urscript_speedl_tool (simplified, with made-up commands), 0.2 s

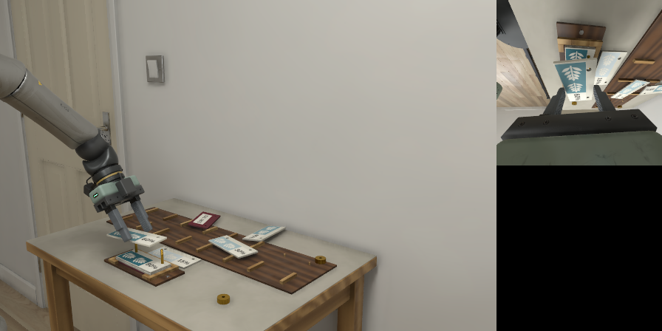R -254 383 1019, 47 84 -28, 52 0 86, 55. Base. Camera 466, 0 22 97, 100 1 0

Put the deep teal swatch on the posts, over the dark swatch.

speedl(in_tool([-0.036, -0.009, 0.061, 0.37, 0.00, 0.58]), a=5)
rq_move(152)
set_base([0.000, 0.000, 0.00])
